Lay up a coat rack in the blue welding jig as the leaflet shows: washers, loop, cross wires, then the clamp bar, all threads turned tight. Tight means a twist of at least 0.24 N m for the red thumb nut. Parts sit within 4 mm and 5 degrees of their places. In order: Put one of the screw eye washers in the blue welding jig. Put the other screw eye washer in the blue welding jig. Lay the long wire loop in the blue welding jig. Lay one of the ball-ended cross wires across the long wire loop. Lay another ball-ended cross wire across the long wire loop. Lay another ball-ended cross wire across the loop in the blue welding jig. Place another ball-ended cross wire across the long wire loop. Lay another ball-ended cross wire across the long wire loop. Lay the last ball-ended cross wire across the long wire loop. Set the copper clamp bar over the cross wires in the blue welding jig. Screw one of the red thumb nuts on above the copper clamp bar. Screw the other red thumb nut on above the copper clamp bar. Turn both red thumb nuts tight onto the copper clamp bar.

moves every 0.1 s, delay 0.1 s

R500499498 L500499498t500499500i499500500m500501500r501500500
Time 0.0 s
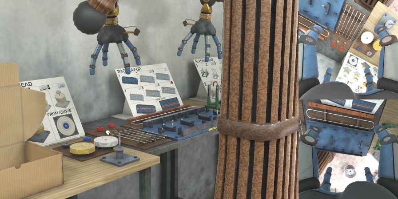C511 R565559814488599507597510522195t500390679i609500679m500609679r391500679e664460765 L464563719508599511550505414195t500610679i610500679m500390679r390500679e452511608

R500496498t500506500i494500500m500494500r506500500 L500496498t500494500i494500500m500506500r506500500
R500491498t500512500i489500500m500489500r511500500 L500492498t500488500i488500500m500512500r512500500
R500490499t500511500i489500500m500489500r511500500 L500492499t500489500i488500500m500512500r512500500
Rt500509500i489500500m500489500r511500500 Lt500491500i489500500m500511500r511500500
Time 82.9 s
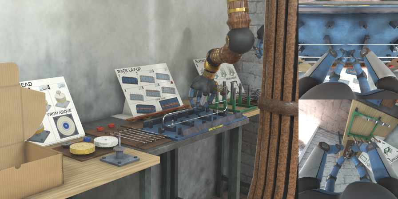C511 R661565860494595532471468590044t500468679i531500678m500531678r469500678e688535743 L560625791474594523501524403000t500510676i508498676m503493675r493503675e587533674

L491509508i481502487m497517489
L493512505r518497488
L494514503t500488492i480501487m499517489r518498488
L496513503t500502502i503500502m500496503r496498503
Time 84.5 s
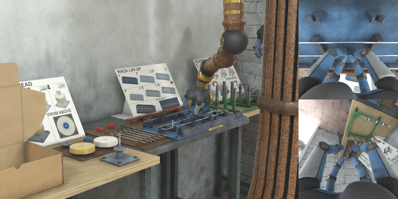C511 R661565860494595532471468590044t500468679i531500678m500531678r469500678e688535743 L554638796474594523501524403007t500513679i513500679m500486679r487500679e583535684

hold
L500500499t500501500i501500499m500500499
Lt500507500i507501499m500494499r494501499
L500499499t500513500i511500499m500491499r489501499
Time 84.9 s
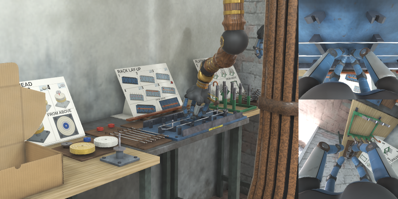C511 R661565860494595532471468590044t500468679i531500678m500531678r469500678e688535743 L554638796474594523501524403007t500513679i513500679m500486679r487500679e583535684

Lt500514500i509500500m500491500r490501500
Lt500511501r494500501
Lt500507501i502500501
Lt500505502
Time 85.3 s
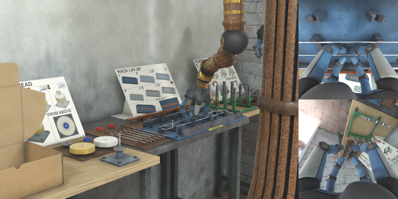C511 R661565860494595532471468590044t500468679i531500678m500531678r469500678e688535743 L554638797474594523501524403028t500525677i523500678m500477679r477500679e583535683

hold
Lt500501500i493500497m500507497r507500497
Lt500489494i479500488m500521488r521500488
Lt500479489i468500479m500532479r532500479
Lt500479488i472500480m500528480r529500480
Lt500489493i477497484m500521485r522500484
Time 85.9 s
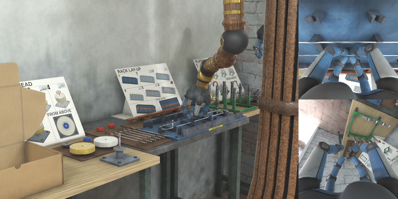C511 R661565860494595532471468590044t500468679i531500678m500531678r469500678e688535743 L554638797474594523501524403007t500516673i512503673m500489672r489500673e583535684

Lt500496497i486496491m501513491r514500491
Lt500501501i494496497m500506497r506500497
Lt500502501i495496497m500505497r505500497
Lr506500497
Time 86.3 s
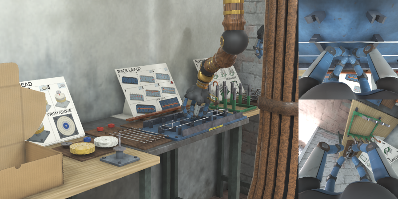C511 R661565860494595532471468590044t500468679i531500678m500531678r469500678e688535743 L554638796474594523501524403008t500516673i512503673m500489673r489500673e583535683

L500498499i495495497m500505497r506500497
hold
L500498499
L500498499
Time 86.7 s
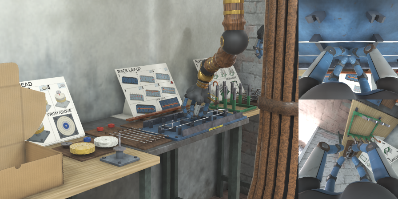C511 R661565860494595532471468590044t500468679i531500678m500531678r469500678e688535743 L554638796474594523501524403009t500517673i512503674m499488673r488500673e584535683

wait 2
L500499499i495496497r505501497
Li498498499m500502499r502500499
Li501500500m500499500r499500500
Lt500501500
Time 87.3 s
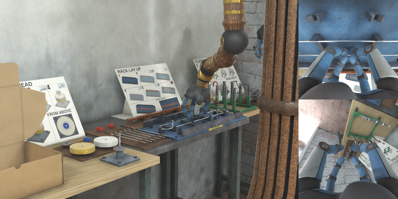C511 R661565860494595532471468590044t500468679i531500678m500531678r469500678e688535743 L554637796474594523501524403010t500517673i513503674m499488673r488500674e584535683

hold
hold
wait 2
L502493497t500506506i509496505m501491506r491500505
L503486496t500505506
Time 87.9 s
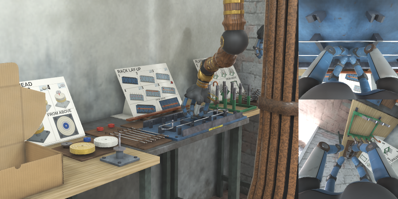C511 R661565860494595532471468590044t500468679i531500678m500531678r469500678e688535743 L554637796474594523501524403012t500518673i514503674m499487673r487500674e584535683

L502477494t500507504i507497504m500492504
L498470491500500499500t500500501
L486474480501500497500i501500500
L473482468502501495500t500498500
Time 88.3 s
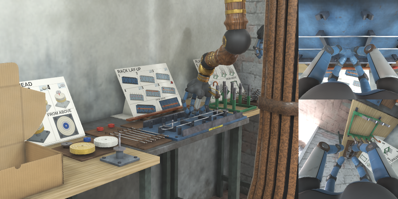C511 R661565860494595532471468590044t500468679i531500678m500531678r469500678e688535743 L554628794475594523501524403027t500525679i522500679m500478678r478500679e585534678

L465488460501501495500
L463492458501501495500
L463495458500500497500
L464496459499500499500
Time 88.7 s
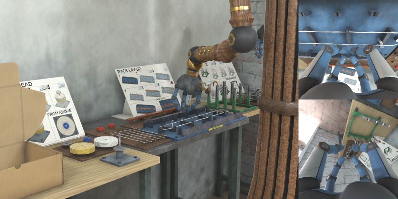C511 R661565860494595532471468590044t500468679i531500678m500531678r469500678e688535743 L541622779483595525501526403026t500523679i522500679m500477678r478500679e589531666

L464498459498499501500
L464500459496499502500
L465501459493499501500
L465503460490499500500
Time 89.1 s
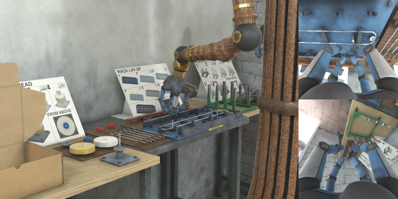C511 R661565860494595532471468590044t500468679i531500678m500531678r469500678e688535743 L524621761483596522502523403026t500523679i522500679m500477678r478500679e591529660

L464505461487499498500
L464506461485499496500
L467508465484499495500
L472511470485499495500
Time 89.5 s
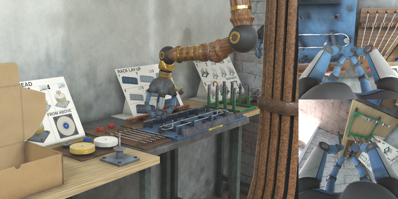C511 R661565860494595532471468590044t500468679i531500678m500531678r469500678e688535743 L508623744486599505503506400026t500523679i522500679m500477678r478500679e587531665

L482512481490499497500
L493512491495499499500
L499508497
hold
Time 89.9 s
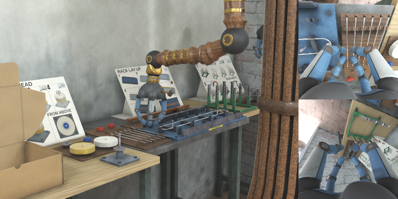C511 R661565860494595532471468590044t500468679i531500678m500531678r469500678e688535743 L500629734491599491504491400026t500523679i522500679m500477678r478500679e582533674

hold
hold
hold
hold
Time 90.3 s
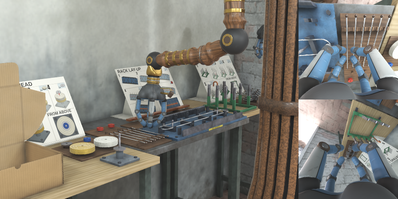C511 R661565860494595532471468590044t500468679i531500678m500531678r469500678e688535743 L500629734490599490505490401026t500523679i522500679m500477678r478500679e582534674

hold
L500499500
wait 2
L501500500
hold
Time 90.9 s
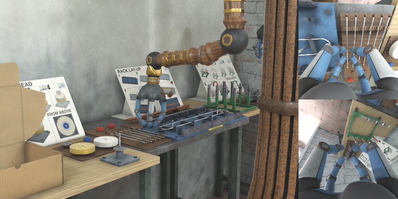C511 R661565860494595532471468590044t500468679i531500678m500531678r469500678e688535743 L500629735490599490505490401026t500523679i522500679m500477678r478500679e582534675

L501502499t500499500r501500500
L501506499t500493497i491500496m500509496r509500496
L501511499t500498500i498500500m500501500r502500500
L501515499t500495498i494500497m500506497r506500497
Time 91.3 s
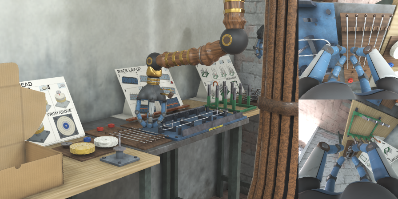C511 R661565860494595532471468590044t500468679i531500678m500531678r469500678e688535743 L500631735490599490505490401023t500521679i521500678m500479678r480500678e582534675

L501515499t500489494i485500491m500515492r515500491
L501513499t500499500i499500500m500500501r501500500
L500510500t500496498i494500497m500506497r507500497
L501510499i496500498m500504498
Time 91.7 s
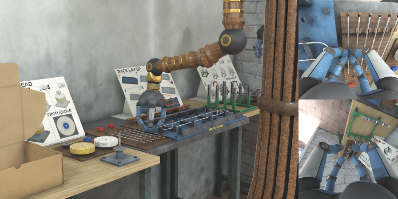C511 R661565860494595532471468590044t500468679i531500678m500531678r469500678e688535743 L500637735490599490505490401006t500513675i512500673m500488674r490501673e581534677

L501506500t500505503i507500505m500494504r492500505
L502504499t500507504i509501506m500491506r489498506
Lt500507504i510501506m500491506r488497506
Lt500503501i504500502m500496502r495499502
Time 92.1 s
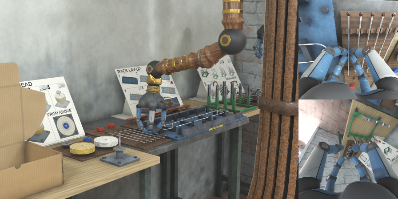C511 R661565860494595532471468590044t500468679i531500678m500531678r469500678e688535743 L500640735490599490505490401016t500518678i517500678m500482678r483501678e580534678

Lt500499500r500500499
Lt500498499i504500502r502501499
Lt500493499i497500501m500503501r507500499
Li496500501m500504501r505500500
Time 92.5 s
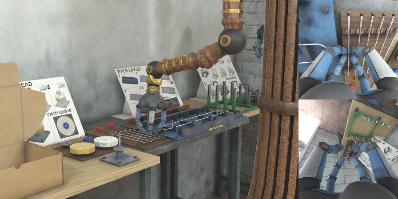C511 R661565860494595532471468590044t500468679i531500678m500531678r469500678e688535743 L500640735490599490505490401019t500520679i518500678m500482678r479500679e580534678

Lt500494500i496500500m500504500r506500500
Lt500498499i497499498m500503498r504500498
Lt500492495i490500494m500510494r512500493
Lt500488492i484500490m500516490r518500488
